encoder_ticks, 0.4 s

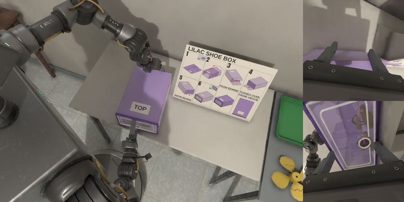R joints 2 29 -81 99 42 10 -72, 349 -30 825, 76 65 -1, -1 0 -100, 101. L joints 86 14 -120 82 -48 -23 5, 639 127 865, 44 -3 -90, 41 -88 23, 80. Torso joints 803. Base. Camera 162 -365 1798, 31 35 -88, 73 -69 -1
2076,2381,1124,3180,2526,2158,1229,101,3029,2203,684,2981,1507,1787,2105,80,803,0,0,2048

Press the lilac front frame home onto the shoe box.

2079,2375,1126,3176,2526,2155,1227,101,3027,2201,684,2983,1509,1783,2105,80,803,0,0,2048
